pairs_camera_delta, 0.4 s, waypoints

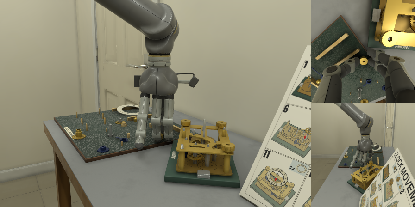R 8 75 713, -1 98 22, -13 22 -97, 21, tips 0 -22 175, 30 19 177, 0 23 178, -30 118 163. Base. Camera 267, 1 -97 -22

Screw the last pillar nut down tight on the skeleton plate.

position x=+0 y=-17 z=-4 rotation rx=+0.0 ry=+0.5 rz=+0.1 grip=-15 thumb thumb_x=+0 thumb_y=+7 thumb_z=-2 index index_x=+0 index_y=-4 index_z=+0 middle middle_x=+0 middle_y=-9 middle_z=-3 ring ring_x=+0 ring_y=-11 ring_z=+7 | base forward=+0 left=+0 turn_left=+0.0
